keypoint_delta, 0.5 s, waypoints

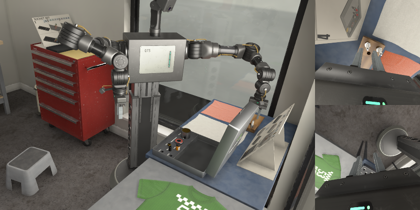R -150 683 1205, 0 100 0, -29 0 96, 34. L 678 806 1500, 0 100 0, -91 0 42, 27. Base. Camera 916, 3 45 89, 100 -7 0

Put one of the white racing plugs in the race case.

R500500500 L500548499 B500500500
